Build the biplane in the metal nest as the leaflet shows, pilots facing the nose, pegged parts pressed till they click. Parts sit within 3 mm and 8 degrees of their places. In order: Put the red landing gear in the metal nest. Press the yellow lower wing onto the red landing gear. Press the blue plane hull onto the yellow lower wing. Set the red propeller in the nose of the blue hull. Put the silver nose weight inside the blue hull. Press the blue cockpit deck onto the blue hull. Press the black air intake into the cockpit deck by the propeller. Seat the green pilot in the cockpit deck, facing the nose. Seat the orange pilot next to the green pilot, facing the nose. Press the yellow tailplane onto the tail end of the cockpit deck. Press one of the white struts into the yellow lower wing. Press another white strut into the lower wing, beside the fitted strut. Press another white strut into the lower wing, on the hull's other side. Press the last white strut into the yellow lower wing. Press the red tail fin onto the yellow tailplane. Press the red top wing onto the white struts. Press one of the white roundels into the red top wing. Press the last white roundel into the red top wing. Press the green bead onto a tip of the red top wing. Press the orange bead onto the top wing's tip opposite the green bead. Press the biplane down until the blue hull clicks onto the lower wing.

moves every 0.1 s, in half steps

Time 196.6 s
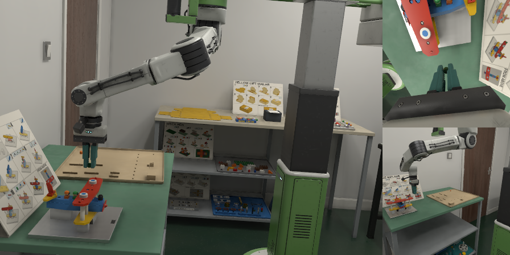C511 R429600559500600501400500498012e502508545

R517480374
R517480374498502501500e526488496
R517480374e515488497
R517480374e506492498
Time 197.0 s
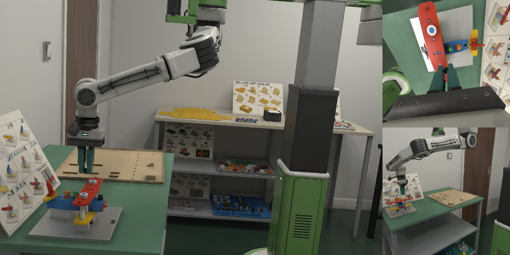C511 R432595532500600501400500499012e508505545

R518484375
R517490377
R515510391498502501500
R512526410
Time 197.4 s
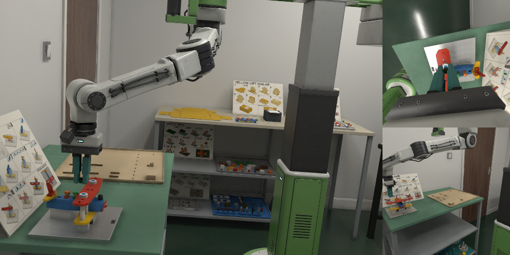C511 R436595508499600501400499499012e505508545

R507536445
R502532476
R499520496
R500506500499500498500
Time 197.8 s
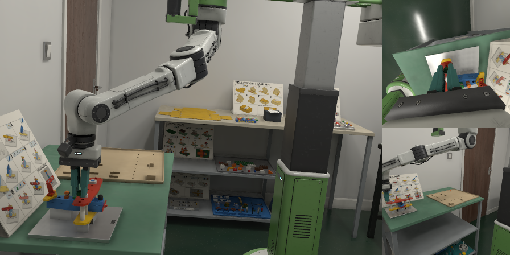C511 R437601503499600500400499499012e501513547

hold
hold
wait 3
R498500501
hold
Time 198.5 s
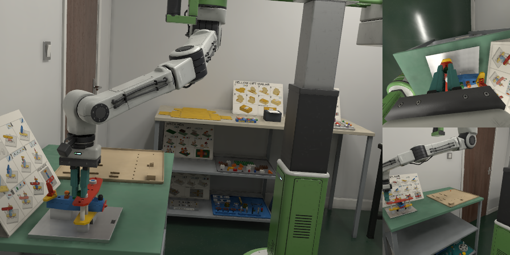C511 R436601503500600500400500499012e500513547

hold
hold
R501506502
R502514503
R501518502
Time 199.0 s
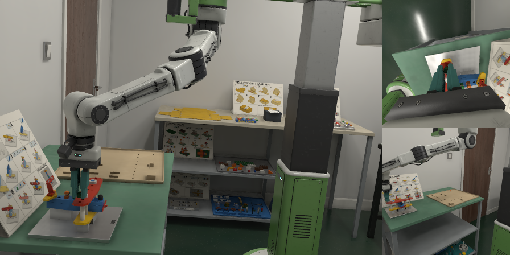C511 R436602503500600500400500499012e500514547

R500514500e491504501
R500512500e490502500
R500512500
R501512502
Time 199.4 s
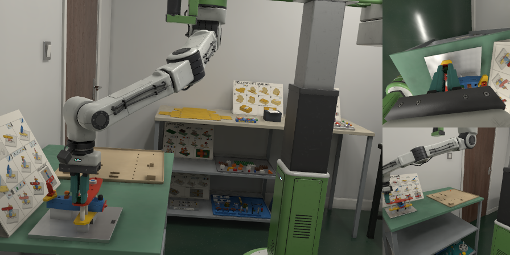C511 R436605503500600500400500499012e499515548

R500510500
R501510502
hold
hold
R501504502
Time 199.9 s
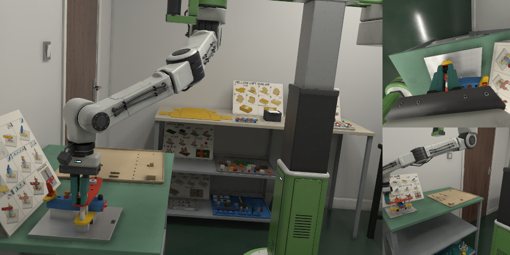C511 R436606503500600500400500499012e499516548

R500500503502500499513
hold
hold
hold
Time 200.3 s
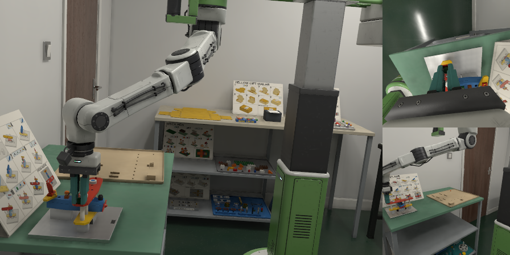C511 R436606503500600501400500499015e498516548

hold
hold
R502496499
R502486499
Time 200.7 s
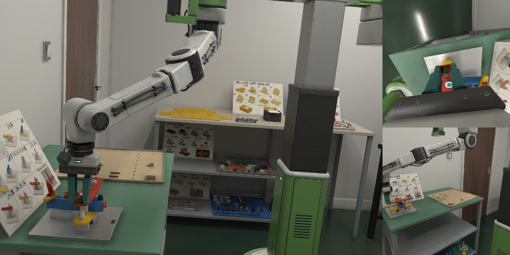C511 R436605503500600501400500499025e498516548

R500470503
R495452524
R488442548500500500503
R478458582500500500500e529460489
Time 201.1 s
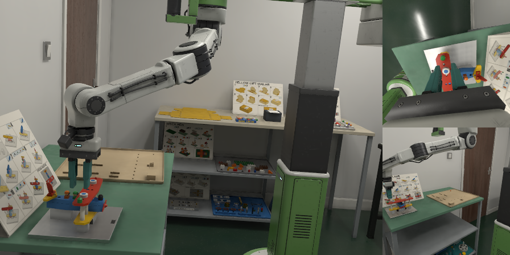C511 R435596510500600500400500499025e503510546

R473482609e517472493
R469502624e502482496
R468512627500498500500
R465514626
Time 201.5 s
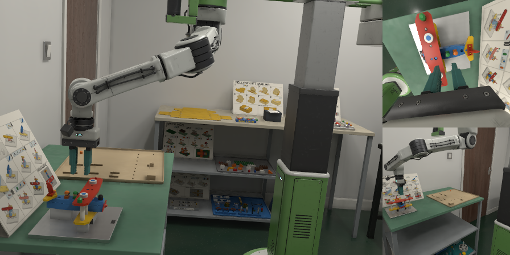C511 R428596536500600499400500499028e504506545

R467516625
R467516625e460506507
R467516625502498499500e450506509
R467514625e445510513
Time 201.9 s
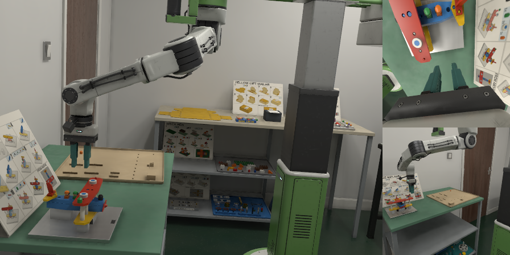C511 R421600562500600500400500498028e496507546

R469514624e439514517
R467514625e436518521
R467516625500498500500e428520527
R467516625e423522534
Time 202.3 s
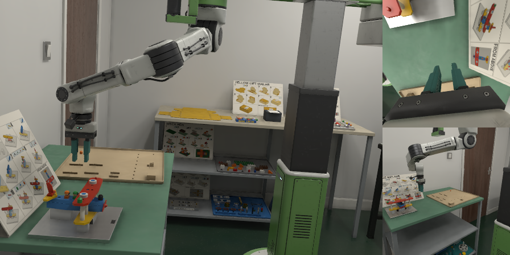C511 R414603588500600500400500497028e482511551

R469514624e421524540
R467514625e422528546
R467514625e421530555
R470516626501498502500e421530562
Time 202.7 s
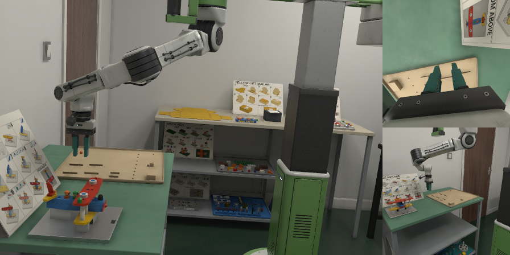C511 R407606615500600500400500496028e465517561

R469516624e422528569
R467514625e422524576
R467514625500500500500e425524584
R469514624500498500500e430524590
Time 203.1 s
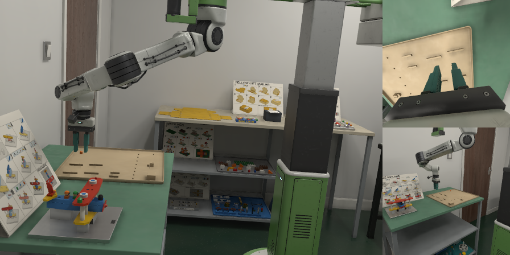C511 R400610641500600500400500495028e449522577

R469516624e436524596
R467516625e441520602
R467514625e447518608
R469514624e453516613
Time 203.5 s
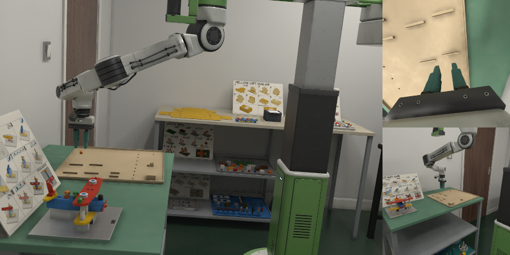C511 R393613667500600500400500495028e436526599

R469516624501498502500e461514617
R466516623e469512624
R468516622e477508628
R471520613
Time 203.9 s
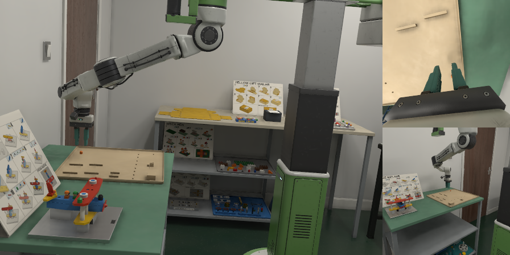C511 R387617693500600500400500494028e429529625

R473522596
R483522565
R490520534501498502500
R494512512
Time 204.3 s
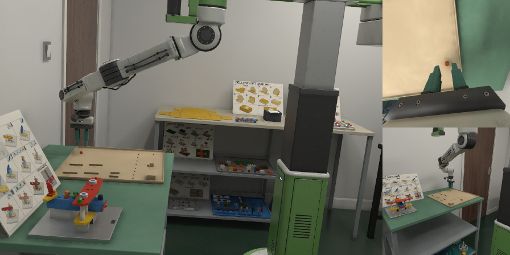C511 R384622705500600500400500493028e430531644

hold
hold
hold
hold
hold
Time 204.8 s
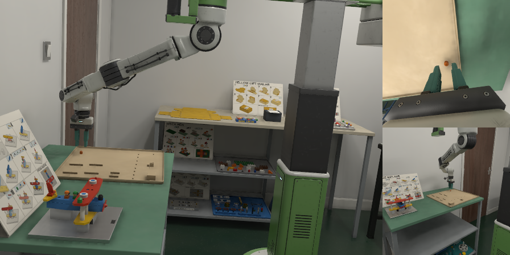C511 R384622706500600501400500493028e430531644

R500510500
R500520500
R500532500497502500500
R499536498
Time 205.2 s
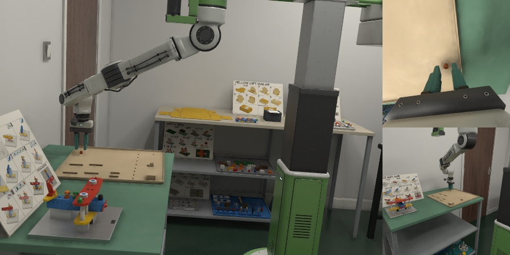C511 R383627706500600499400500494028e431533647

R500532500
R500520500500500500472
hold
hold
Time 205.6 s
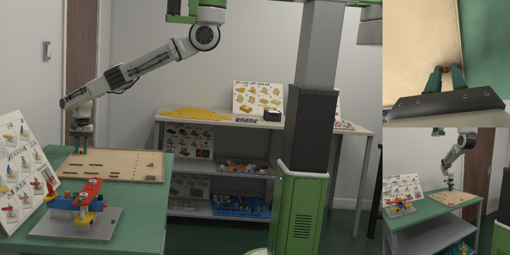C511 R383630706500600499400500494022e433535651

hold
hold
hold
R500498500
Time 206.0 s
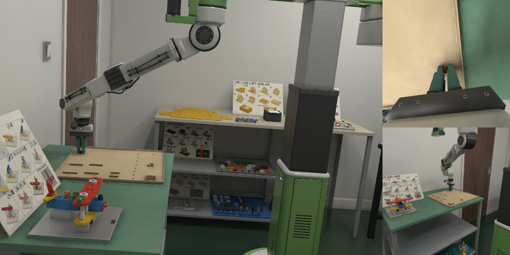C511 R383630706500600499400500494012e433535650

R500486500
R501470494
R511460467e482478431
R524458434
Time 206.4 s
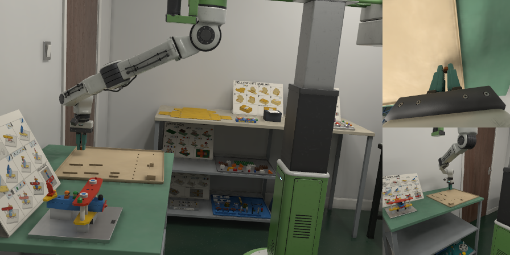C511 R385624701499600499400499494012e431533644

R534462401
R540470385
R543476375e521488359
R545478374500502500500e530484364
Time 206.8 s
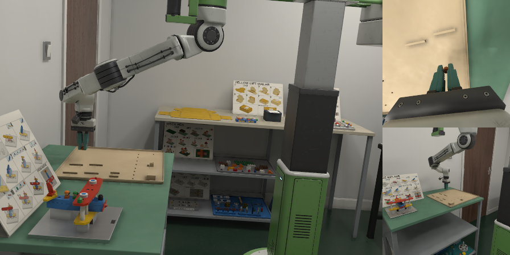C511 R393618677499600500400499494012e432530614

R545478374e541482372
R545478374e549482380
R545480374e556478386
R543480372499502498500e562476391
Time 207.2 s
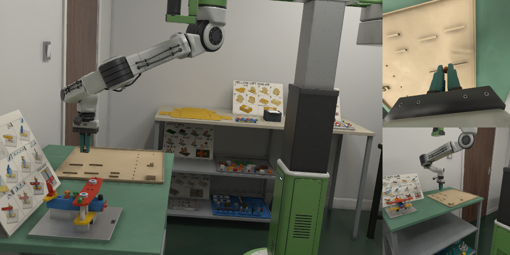C511 R402614651499600500400499495012e442526588

R543478372e569474398
R542478373e576470403
R543480375e578468414
R544480377e585464419
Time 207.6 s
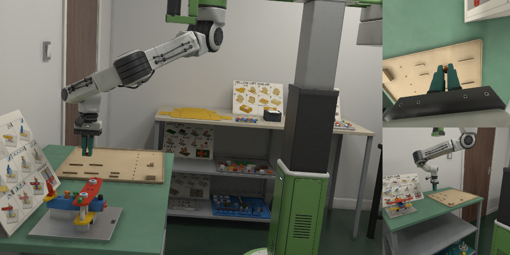C511 R411609625499600500400499495012e458520568

R543478375500502500500e589462425
R543478375e591462434
R543478375
R543478375
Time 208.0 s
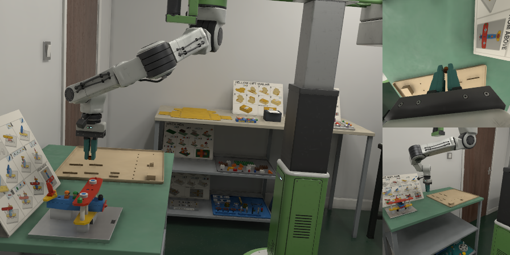C511 R420605598499600500400499496012e477512553

R543480375499502498500
R542480378
R541478376e583468475
R541480376500500500500e579466480
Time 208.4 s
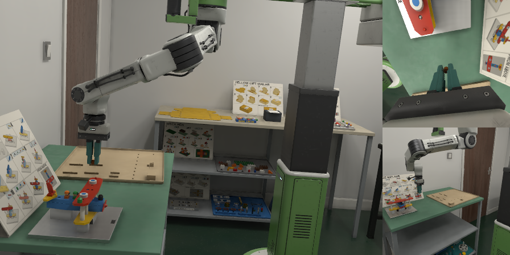C511 R429600572500600499400500497012e496506546

R540486385
R536494400500502500500
R524504431
R513510461
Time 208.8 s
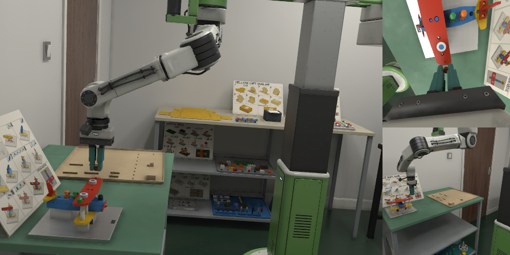C511 R435600554500600500400500498012e508503544

R505510484
hold
hold
hold
R498506501
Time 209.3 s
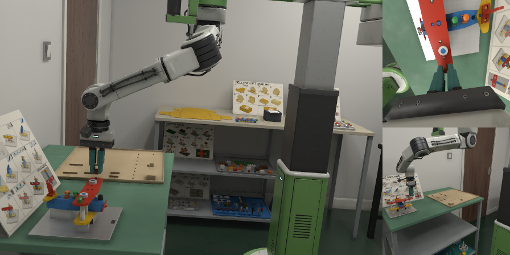C511 R436601552500600500400499498012e509504544

R498514501499500498500
R498516501
R500514500
R500514500
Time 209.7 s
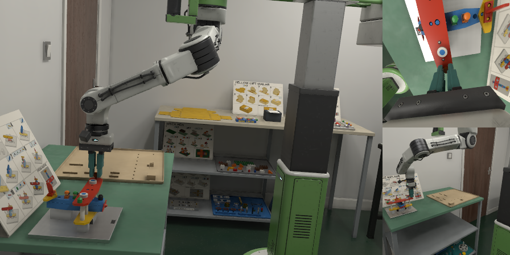C511 R436604552500600499400500498012e508506545

R500514500
R500512500
R500510500
R500510500
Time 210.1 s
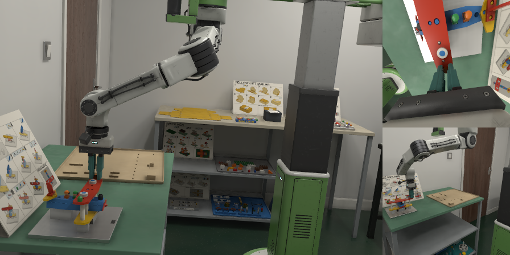C511 R435606553500600499400500498012e507508545

Re493500500
R502508499
hold
hold
R502504499
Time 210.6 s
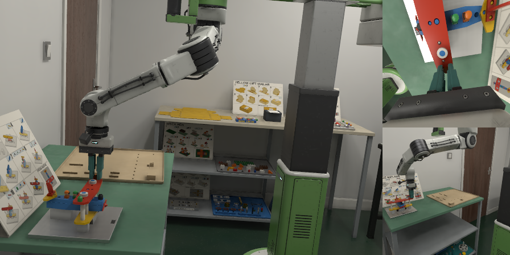C511 R435606552500600499400500498012e507507545

R503500498502502499513
R503500498
R502500499500502500500
hold
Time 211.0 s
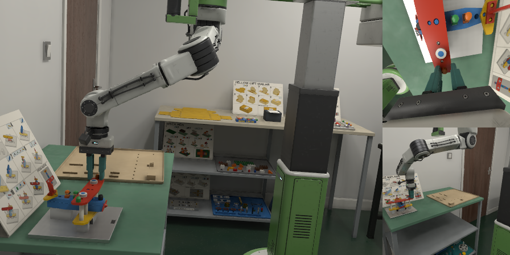C511 R436606552501600500400501500025e507507545

hold
hold
R500498500
R500488500
R500476497500500500531
